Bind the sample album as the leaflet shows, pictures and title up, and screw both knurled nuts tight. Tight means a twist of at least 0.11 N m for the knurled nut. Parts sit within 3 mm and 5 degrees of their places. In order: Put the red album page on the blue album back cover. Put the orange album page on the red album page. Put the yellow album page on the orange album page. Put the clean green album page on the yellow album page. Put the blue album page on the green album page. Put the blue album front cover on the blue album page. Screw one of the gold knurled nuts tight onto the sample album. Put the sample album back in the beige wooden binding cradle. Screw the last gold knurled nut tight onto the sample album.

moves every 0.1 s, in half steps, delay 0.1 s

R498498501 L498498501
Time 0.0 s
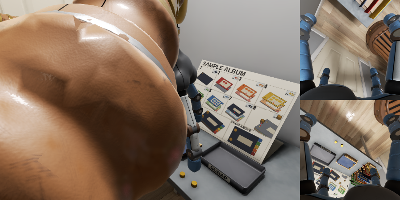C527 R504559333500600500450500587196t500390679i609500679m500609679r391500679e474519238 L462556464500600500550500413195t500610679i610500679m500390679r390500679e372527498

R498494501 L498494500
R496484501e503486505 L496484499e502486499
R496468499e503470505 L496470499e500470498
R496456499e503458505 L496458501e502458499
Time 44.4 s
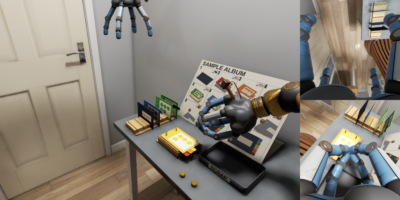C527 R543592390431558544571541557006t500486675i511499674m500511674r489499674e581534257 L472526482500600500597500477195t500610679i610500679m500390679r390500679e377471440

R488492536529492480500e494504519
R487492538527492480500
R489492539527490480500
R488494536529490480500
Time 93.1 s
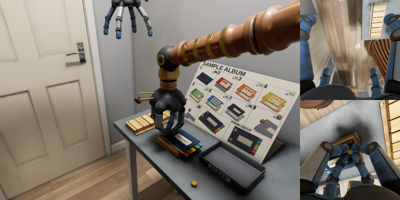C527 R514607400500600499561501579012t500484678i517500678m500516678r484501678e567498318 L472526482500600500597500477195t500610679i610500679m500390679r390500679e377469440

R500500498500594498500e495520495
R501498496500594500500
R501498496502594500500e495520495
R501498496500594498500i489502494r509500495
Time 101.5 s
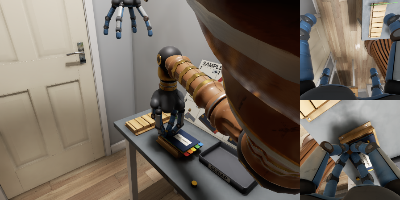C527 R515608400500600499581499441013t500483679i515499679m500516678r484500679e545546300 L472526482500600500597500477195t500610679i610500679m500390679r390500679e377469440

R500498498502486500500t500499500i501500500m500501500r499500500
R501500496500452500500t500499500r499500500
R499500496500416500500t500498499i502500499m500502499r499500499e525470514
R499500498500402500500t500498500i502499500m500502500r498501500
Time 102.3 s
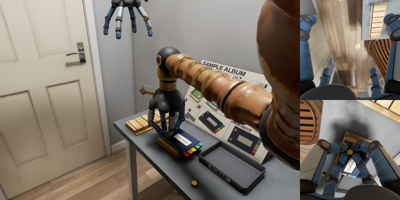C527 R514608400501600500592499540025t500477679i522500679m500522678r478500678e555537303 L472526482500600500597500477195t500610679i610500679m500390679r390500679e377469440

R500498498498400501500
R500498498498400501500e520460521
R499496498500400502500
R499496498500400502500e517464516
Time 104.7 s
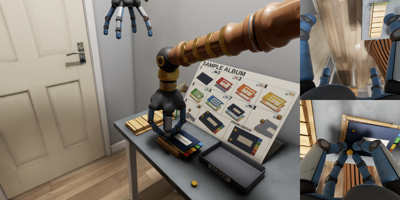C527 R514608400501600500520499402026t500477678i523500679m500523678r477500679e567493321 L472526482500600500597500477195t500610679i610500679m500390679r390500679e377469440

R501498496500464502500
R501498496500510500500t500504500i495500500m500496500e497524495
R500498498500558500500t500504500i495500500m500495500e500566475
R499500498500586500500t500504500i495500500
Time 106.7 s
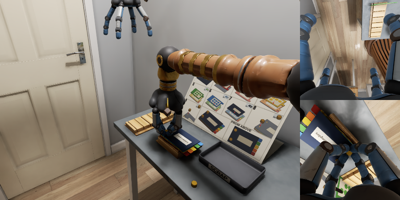C527 R514608400500600499451501587012t500485677i513500677m501516678r481500677e561526307 L472526482500600500597500477195t500610679i610500679m500390679r390500679e377469440

R503500497500598500500m496489494
R503500497500594500500
R501500496500588498500e479526495
R501500496500584498500e485512501
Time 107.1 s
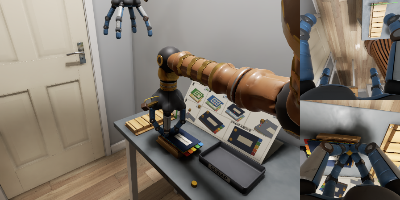C527 R514608400500600500522501598012t500485678i514500678m501516678r481500677e557533304 L472526482500600500597500477195t500610679i610500679m500390679r390500679e377469440

R503498497500588498500e485512501
R503498497500596498500
R501500494500600498500e472530496
R501500494500602498500
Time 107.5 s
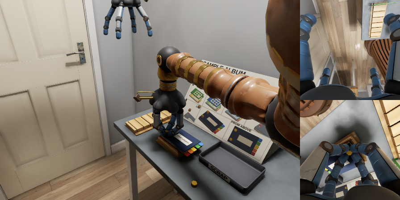C527 R514608400500600500580500560012t500484678i514499678m501516678r481500677e553539303 L472526482500600500597500477195t500610679i610500679m500390679r390500679e377469440

R501498494500602500500m495490494r508500496e468528495
R501500494500602500500
R499500496500602498500e466526496
R497500493500602498500
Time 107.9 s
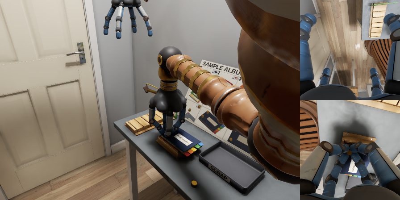C527 R515608400499600500599500484012t500484678i513499678m501515678r481500677e546545300 L472526482500600500597500477195t500610679i610500679m500390679r390500679e377469440

R497500493500580498500
R497500495500540498500
hold
hold
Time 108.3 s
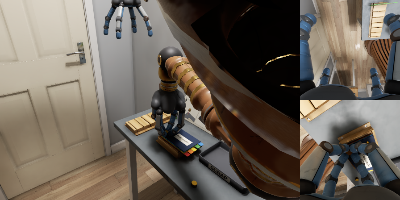C527 R515608400500600500581500441012t500484678i513499678m500515678r481499677e542549299 L472526482500600500597500477195t500610679i610500679m500390679r390500679e377469440

R495498495500494500500t500505497i496502497m496492496r507500496
R495498495500484500500t500502499i498501499m499497499r502500499
R497498495498448500500t500499500i500499500m500501500r499500500e522478513
R497498495498412500500t500499500i501499500m500501500r498500500
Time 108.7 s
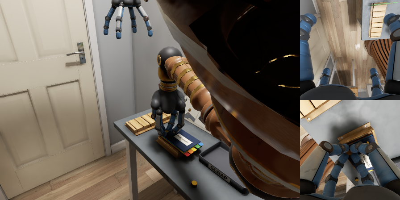C527 R515608400501600500583500444013t500483678i514500678m500516678r481499677e542549299 L472526482500600500597500477195t500610679i610500679m500390679r390500679e377469440

R497500495500396502500t500499499i501499499m500502499r498501500e534466514
R497498497500394502500t500498499i502499499m500502499r497501500
R499498496500396502500i502499500m500502500r498500500e531464515
R499498496500398502500m500502500r500499500
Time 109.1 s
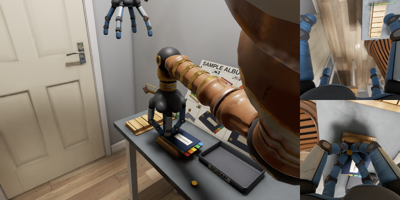C527 R514608400501600500597499523019t500480678i517499677m500518677r478500677e551541302 L472526482500600500597500477195t500610679i610500679m500390679r390500679e377469440

R500498498500400502500r502500500e528462519
R500498498498400501500r503500500
R500496498500400502500t500499501i503500500m500502501
R499496498500400502500i504500500r500500501e521462517
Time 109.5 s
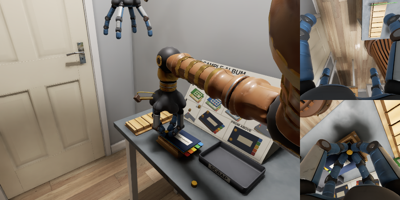C527 R515608400501600499552500585021t500480677i518499678m500520677r480499677e557533304 L472526482500600500597500477195t500610679i610500679m500390679r390500679e377469440

R499498498500400500500
R500498498500400500500t500499500e518460519
R501498496500400502500m500501500
R500498498500402502500t500498500r499500500
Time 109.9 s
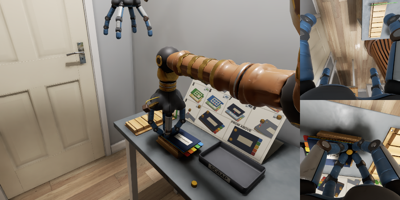C527 R514608400501600500487500599022t500479678i521499678m500521678r479499678e561527307 L472526482500600500597500477195t500610679i610500679m500390679r390500679e377469440

R499498498500404500500t500499501i501501501e510466519
R499498496500404500500
R500498498500404500500t500499501r499501501
R500498498500404502500e506468518
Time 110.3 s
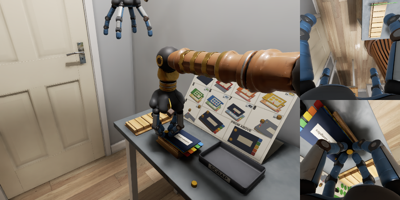C527 R514608399501600500417501556024t500479678i523500679m500522678r479499678e565518310 L472526482500600500597500477195t500610679i610500679m500390679r390500679e377469440

R500498498498404501500
R500498498500404500500i499498499
R500498498500404500500i497496499e503472515
R504498499500404500500
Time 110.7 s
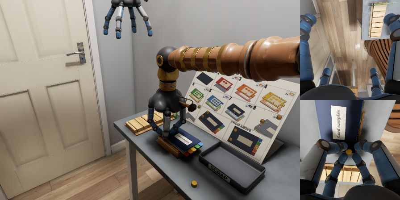C527 R514608399500600499401500485025t500478679i525506679m500522678r478500679e566511313 L472526482500600500597500477195t500610679i610500679m500390679r390500679e377469440

R506498499500404500500i496490499e501472515
R506498499502404500500i497485499
R502498499500404502500i499493499
R499498496500404500500i501500500m500501501e499476514
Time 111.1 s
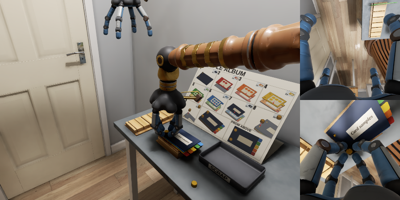C527 R515608400500600500437500422025t500477679i521497678m500522678r478500679e567506315 L472526482500600500597500477195t500610679i610500679m500390679r390500679e377469440

R497498497500404500500i502503501
R497498497500404500500e494458525
R499498498500406502500e495438532
R502498499500410502500t500502500i499500500m500499500r501500500e494440527
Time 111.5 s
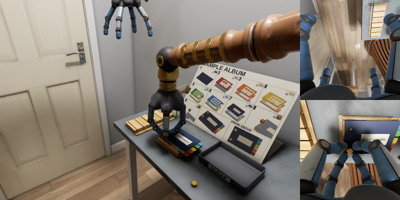C527 R514608400501600499507499400026t500478679i523500679m500523679r478500679e567496320 L472526482500600500597500477195t500610679i610500679m500390679r390500679e377469440

R500498498500438500500t500505500i495500500m500495500r505500500
R500498498500474500500t500505500
R499500496500524502500t500505500i495500500m500495500r505500500e502540484
R499498496502570500500t500505500i494500500m500495500r501500500e503574470
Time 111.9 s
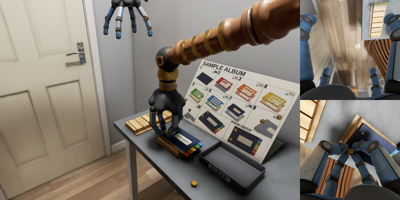C527 R514608400501600499543499410018t500482679i519500679m500519679r481500679e566492322 L472526482500600500597500477195t500610679i610500679m500390679r390500679e377469440

R501500496502590500500t500501500i499500500m500494500r499500500
R501500496500594500500t500502498i496501497m500496497r504500498
R499500498500596498500t500505497i492502495m500492495r509500496
R499500498500596498500t500509495i488501494m499489493r513499494e490526498
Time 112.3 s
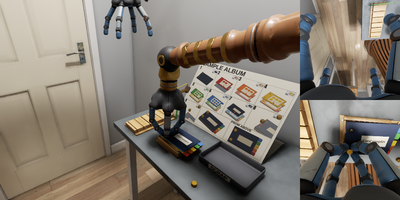C527 R515608400500600499475499403014t500483679i517499679m500516679r482500679e567505316 L472526481500600500597500477195t500610679i610500679m500390679r390500679e377469440

R499500498500594500500t500509495i489500494
R500498498500594500500e493522494
R499498496500596498500i489500494
R499498496500596498500
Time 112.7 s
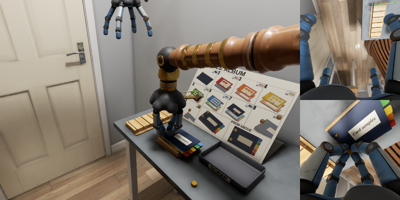C527 R515608400500600499416500445012t500484679i516500679m501516679r484500678e567510314 L472526482500600500597500477195t500610679i610500679m500390679r390500679e377469440

R499500498500596500500e489526493
R499500498500598500500
R499498496500598498500
R499498496500596498500i489499494m497489494e487528493
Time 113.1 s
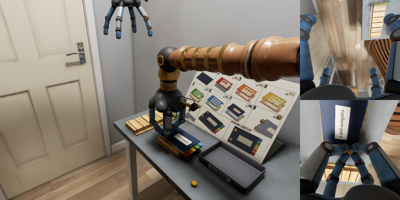C527 R514608400500600499402500517012t500484679i516500679m501516679r484500678e565517311 L472526482500600500597500477195t500610679i610500679m500390679r390500679e377469440

R499500498500596498500
R499500498500598498500e483530494
R499498498502598500500
R499498498502596500500e483530492
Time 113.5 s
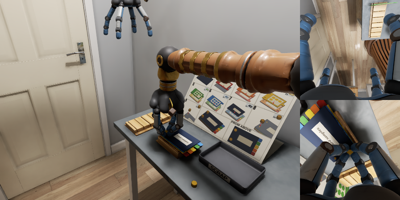C527 R514608400500600499440501580012t500484679i516500678m500516679r484500679e562524308 L472526482500600500597500477195t500610679i610500679m500390679r390500679e377469440

R501500496500596500500
R500500498500598498500
R499500496500598498500e477530495
R499500496500600500500r511501494
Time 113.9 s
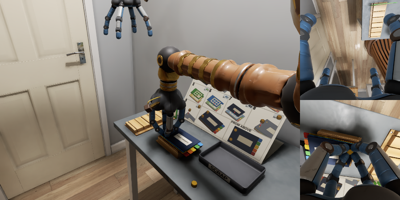C527 R514608400500600500511500599012t500484679i516500678m500516679r484500679e558531305 L472526482500600500597500477195t500610679i610500679m500390679r390500679e377469440

R499500498500596500500e480524497
R499500498500588498500e485514501
R499500498500584498500
R499500496500590500500e477526495
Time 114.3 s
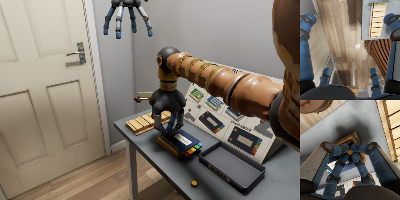C527 R514608400500600499574500567012t500484679i516500678m500516679r484500679e554536304 L472526482500600500597500477195t500610679i610500679m500390679r390500679e377469440

R501500496502598500500
R500500498500602498500e468530495
R499500498500602498500
R499500496500602498500e466526496
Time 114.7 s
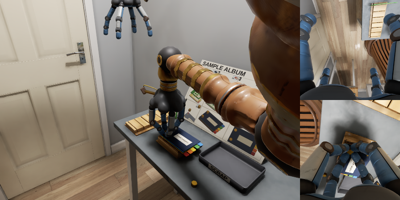C527 R514608400500600499600500498012t500484679i516499678m501516679r484500679e548543301 L472526482500600500597500477195t500610679i610500679m500390679r390500679e377469440

R499500496500600498500
R499500498500570498500
R499500498500528498500
Ri490499495m496489494
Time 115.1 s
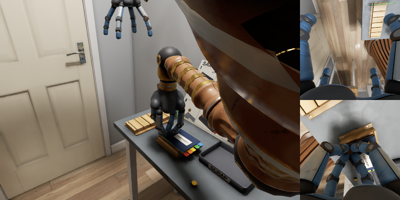C527 R514608400500600499582499443012t500484678i516499678m501516679r484500678e543547300 L472526482500600500597500477195t500610679i610500679m500390679r390500679e377469440

hold
Rt501507496i491499495m496490494r510500494
R501500496502496500500t500503499i496500498m499495498r504500498
R501500496502492500500t500499500i501500500m501500500r499500500
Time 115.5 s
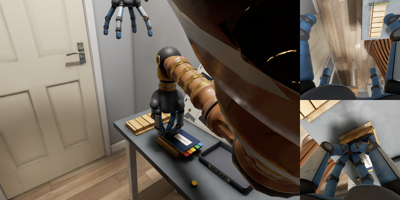C527 R514608400501600499581499441013t500484679i516499678m500516678r484500678e543548300 L472526482500600500597500477195t500610679i610500679m500390679r390500679e377469440

R499500498500462500500m500501500e516482510
R499500498500420500500t500499499i502500500m500502500r498501500
R500500498500398502500t500498500i502499500m500503500r498501500e533466516
R500500498500396502500t500496500i504499500m501504500r496501500
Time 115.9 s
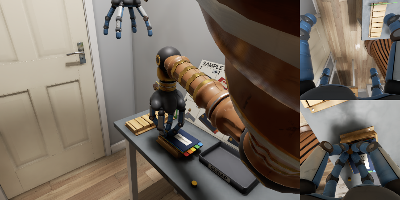C527 R514608400501600500595499468016t500482679i518500679m499517679r482500679e546545300 L472526482500600500597500477195t500610679i610500679m500390679r390500679e377469440

R500498498500398500500t500495500i506499500m502506500r494500500e531462517
R499498498500398500500i506500501m502506501r494500501
R500498498498398501500t500498500i503500501
R501498496498400501500i500500501m500502501r498500501e525462518
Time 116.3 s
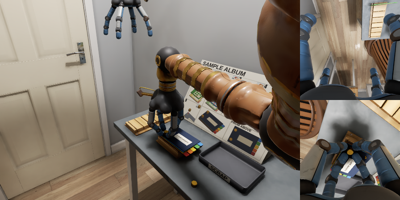C527 R514608400501600500589499545026t500477679i523499678m500522678r478500678e553538303 L472526482500600500597500477195t500610679i610500679m500390679r390500679e377469440

R500498498500400502500t500501500i499500500
R500498498500400502500e523462518
R499498498500400502500r501500500
R500498498500400502500r501500500
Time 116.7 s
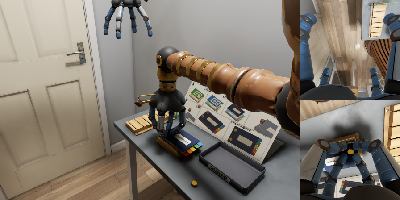C527 R514608400501600500522500598027t500477679i523500679m500524679r476500679e560528306 L472526482500600500597500477195t500610679i610500679m500390679r390500679e377469440

R500500498498400501500m501500500e512462519
R501500496498402500500
R500498498500402500500t500499500m500499500r499501500e510466517
R499498498500404502500
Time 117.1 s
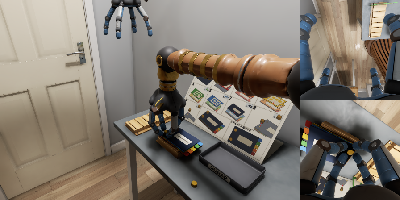C527 R515608400501600499448501585026t500478679i523500679m501524679r478499678e564520309 L472526482500600500597500477195t500610679i610500679m500390679r390500679e377469440

R499498498500404502500e507468516
R499498498500404502500
R501498496500404502500
R501498496500404500500e505470515
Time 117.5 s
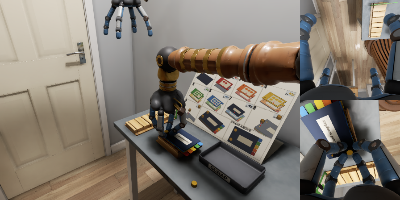C527 R514608400501600499407501536027t500477679i523500679m500523679r477500678e565515311 L472526482500600500597500477195t500610679i610500679m500390679r390500679e377469440

R502498499500404500500
R502498499500404500500i498495499
R506498499500404500500i497494499e501474515
R508498500500404500500
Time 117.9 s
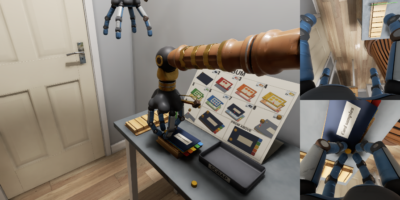C527 R513608399500600499411500455027t500477679i524511679m500523679r477500678e567508315 L471526482500600500597500477195t500610679i610500679m500390679r390500679e377469440

R506498501502404500500i499487500e501474515
R499498498500404500500i500497500
R499498496500404500500
R497498497500404502500t500500501e497456520
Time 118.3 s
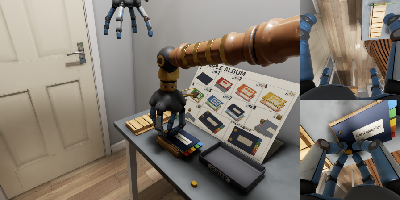C527 R514608400501600499465500406027t500477678i522499679m499523679r477500678e567503317 L472526482500600500597500477195t500610679i610500679m500390679r390500679e377469440

R501498496500406500500i501501500e495432532
R504498499500408500500e492450527
R506498499500428500500t500505500i496501500r504500500e492468519
R506496499500462500500t500506499i501500500
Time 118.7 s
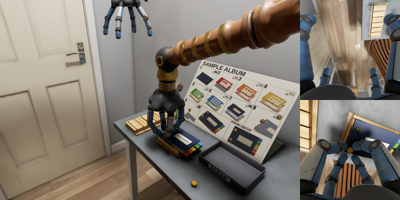C527 R513608399500600499534499406028t500477679i523501678m491525680r477500678e566491322 L471526482500600500597500477195t500610679i610500679m500390679r390500679e377469440

R506498499500508500500t500506499r504500500e500522492
R506500499502556500500t500506500r505500500e504570472
R506500499500586498500t500500499i500499500
R506498499500594498500t500500499r505500500
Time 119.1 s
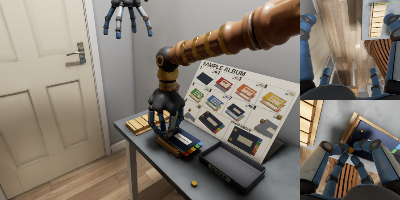C527 R514608399499600499516499401024t500482680i524500679m495526680r482500679e567500318 L472526482500600500597500477195t500610679i610500679m500390679r390500679e377469440

R504500499500596498500r505500500
R501500496500596498500r505500500
R501500496500594498500t500503499i497500499m500494498r504498498
R501500496500594498500t500506497i492500497m500491496r507497495e493524494
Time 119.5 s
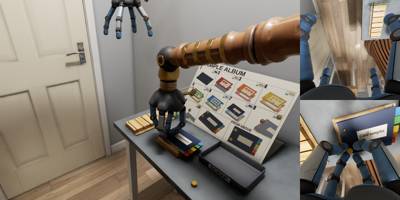C527 R514607400500600499446499416023t500481679i524500679m500523679r486502680e567506315 L472526482500600500597500477195t500610679i610500679m500390679r390500679e377469440

R503500497500596498500t500509495i488500494m500488494r511497492
R501500496500598498500
R501498494500598498500t500506497i493500496e491524494
R499498494500596500500m500495497
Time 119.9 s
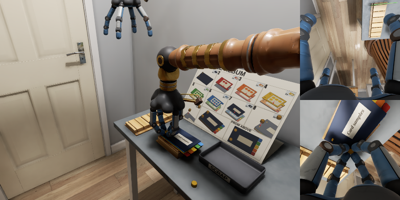C527 R514608400500600500403500474013t500484678i519500677m500516676r487502678e566511313 L472526482500600500597500477195t500610679i610500679m500390679r390500679e377469440

R499498496500596500500r510497494
R497498495500598500500e487528495
R497498495500598498500
R497498495500596500500
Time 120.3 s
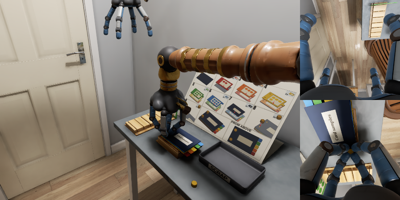C527 R515608400500600500412500548013t500484678i519500677m499516676r486501678e565518310 L472526482500600500597500477195t500610679i610500679m500390679r390500679e377469440

R495500495500596500500e483530492
R495500495500598500500
R495498497500598500500
R495498497500596500500e481532494
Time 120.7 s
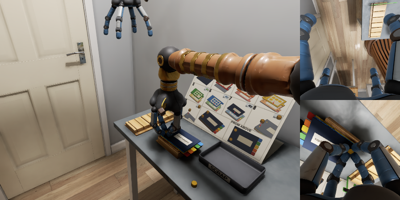C527 R515608400500600499459501591013t500484678i519500677m499516676r487501678e563523308 L472526482500600500597500477195t500610679i610500679m500390679r390500679e377469440

R495498497502598499500r510496495
R497498497500600498500e477532493
R497498497500598500500
R497498497502590500500e479524495
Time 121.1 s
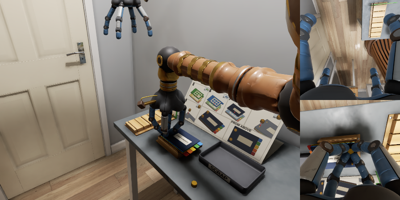C527 R515608400500600499543501591013t500484678i519500677m499516676r487500678e557533305 L472526482500600500597500477195t500610679i610500679m500390679r390500679e377469440

R497498497502584499500e486512499
R499498498500588498500
R499498498500596500500e474528496
R498498500502602500500i493498496m501496498
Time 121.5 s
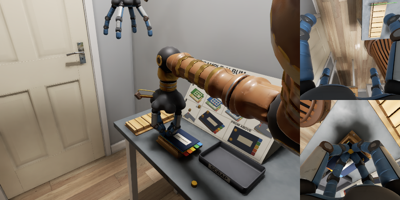C527 R515608399500600499591500542013t500484678i519500677m499516676r487500678e553538303 L472526482500600500597500477195t500610679i610500679m500390679r390500679e377469440

R498498500502602499500e468530495
R499500498500602498500
R499498498500602498500e466526498
R500498498500582498500
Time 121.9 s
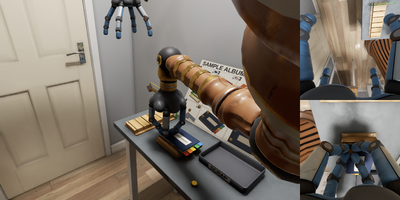C527 R514608400500600499594500465012t500484678i520499677m500516676r487500678e546545301 L472526482500600500597500477195t500610679i610500679m500390679r390500679e377469440

R500500498500540498500
hold
hold
Rt500505497i494500497r507498496
